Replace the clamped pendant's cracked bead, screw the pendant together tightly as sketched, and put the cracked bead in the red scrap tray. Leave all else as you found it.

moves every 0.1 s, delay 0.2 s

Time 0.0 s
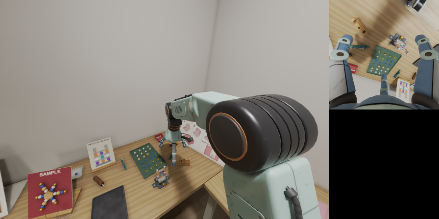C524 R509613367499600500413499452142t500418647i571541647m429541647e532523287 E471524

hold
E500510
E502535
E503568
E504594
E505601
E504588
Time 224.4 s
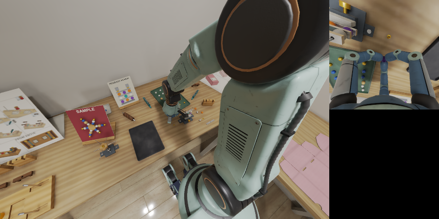C555 R507638337500600500405500469007t500488631i510505631m490506632e532510285 E472555

R505460501500501500500
R516466502500504500500
R528474504500508500500
R535486505499511499500
R538495505499514499500
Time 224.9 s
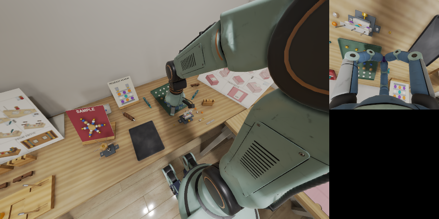C555 R514619338499600500403500475007t500488631i510505631m490506632e539505271 E472555

R535500504500515499500
R529501503500515499500
R520504503500512500500
R513508502500508500500
R507508501
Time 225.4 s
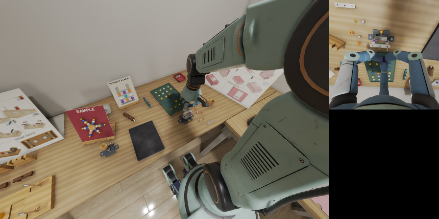C555 R531618340499600500400499500007t500488631i510505631m490506632e539505270 E472555

R502506500
hold
R499501500
hold
hold
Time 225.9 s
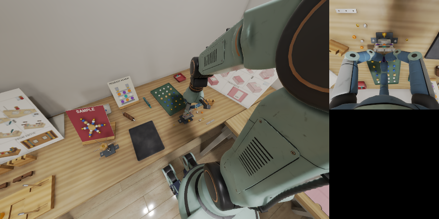C555 R532621340500600500400500503007t500488631i510505631m490506632e539505271 E472555

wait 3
R500501500
R500503500
R500504500
R500505500
R500507500
R500509500
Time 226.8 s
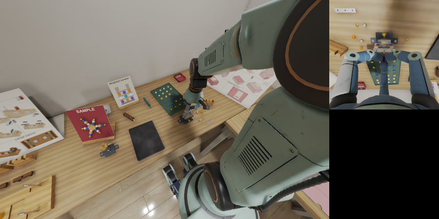C555 R532623340500600500400500503007t500488631i510505631m490506632e539506273 E472555

R500508500
R500507500
R500506500
R500507500
R500509500
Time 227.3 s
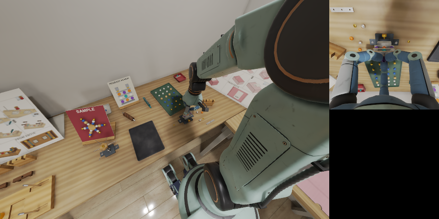C555 R532627340500600500400500503007t500488631i510505631m490506632e539506275 E472555

R500509500
R500506500
hold
hold
hold
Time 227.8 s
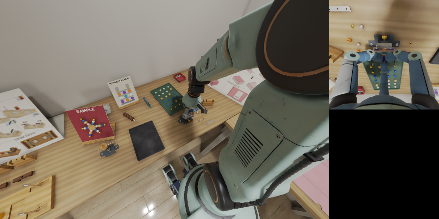C555 R532630340500600500400500503007t500488631i510505631m490506632e538507278 E472555

Rt500506496i492495494m508495494
Rt500499500i499500500m501500500
Rt500498500i502501500m498501500
Rt500496500i503502500m497502500
Ri503502499m497502499
hold
Rt500499500i502501500m498501500
Ri502501501
Rt500499501m499501501
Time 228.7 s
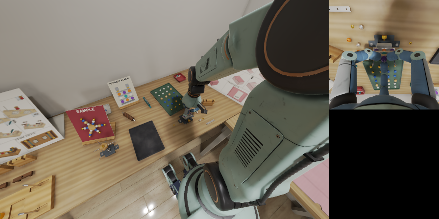C555 R532630340500600500400500503017t500483632i515508632m486508632e538507278 E472555

Ri501501501
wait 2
R500495500m499500500
R500491500
R500488500
R500487500
R500487500
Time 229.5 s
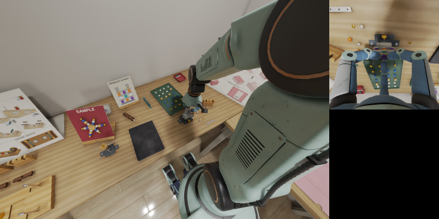C555 R532628340500600500400500503019t500482633i515509633m485509632e539506275 E472555

R501487500
R506488503500501500500
R512488505500502500500
R520492508500505500500
R527497510500506499500
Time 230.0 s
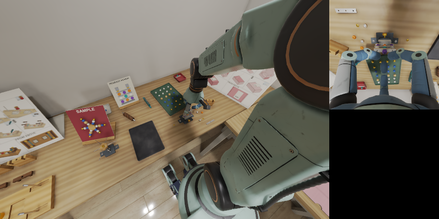C555 R534621341500600500400500504019t500482633i515509633m484509632e539505271 E472555

R534500514500507499500
R539501515500507500500
R539506515500507500500
R534513513500506499500
R522525509500504499500
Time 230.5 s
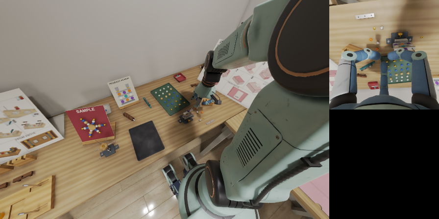C555 R549619347499600500401499514019t500482633i515509633m484509632e540506276 E472555

R512535505
R504537501
R501535500
R499530499
R499524500
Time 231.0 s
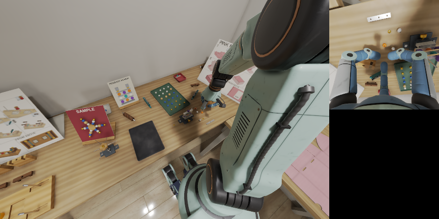C555 R560635351500600499402500521019t500482633i515509633m484509632e544512293 E472555

R500516500
R500510500
R500505500
hold
R500500499
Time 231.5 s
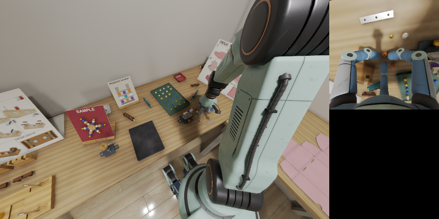C555 R560645351500600500402500521019t500482633i515509633m484509632e545515299 E472555

hold
R500500500
hold
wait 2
R500503500
R500506500
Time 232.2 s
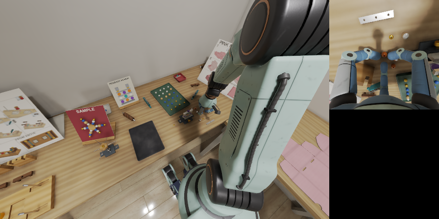C555 R560646351500600500402500521019t500482633i515509633m484509632e545515299 E472555

R500508500
R500508500
R500507501
R500506501
hold
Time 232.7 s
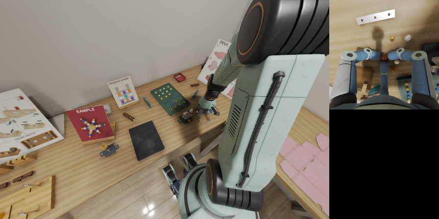C555 R560649351500600500402500521019t500482633i515509633m484509632e545516302 E472555

R500501500
Rt500505500i496498500m504498500
hold
Rt500505500i496498500m504498500
Rt500505500i496497500m504498500
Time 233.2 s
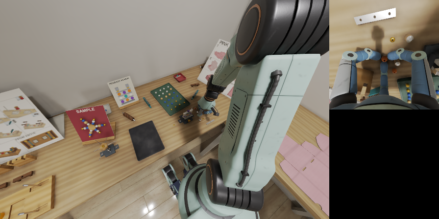C555 R560650351500600500402500521014t500486633i513508633m487508632e545517303 E472555

Rt500500499i499500500m500499500
Rt500504496i493496495m506496495
Rt500509493i487493489m513493490
Rt500512491i483490485m517491486
Ri485491487
hold
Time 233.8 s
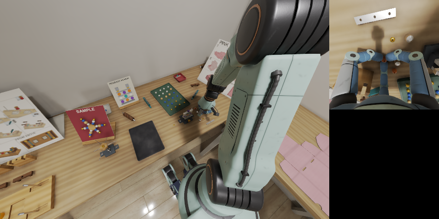C555 R560650351500600500402500521007t500489631i510506631m489506631e545517303 E472555

Rm515492488
Rt500510493
hold
hold
R500496500
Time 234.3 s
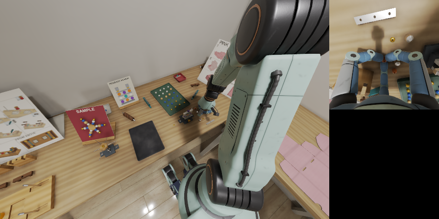C555 R560650351500600500402500521007t500489631i510506631m490506631e545517303 E472555

R500492500
R500490500
R500488500
R500484500
R500480500
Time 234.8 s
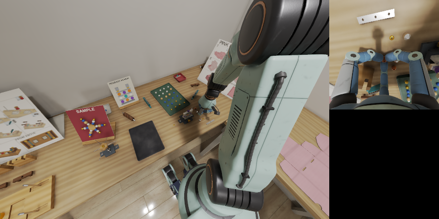C555 R560646351500600500402500521007t500489631i510506631m490506631e545515299 E472555

R500473500
R500466500
R499461499
R496460499500499500500
R486464495500492500500
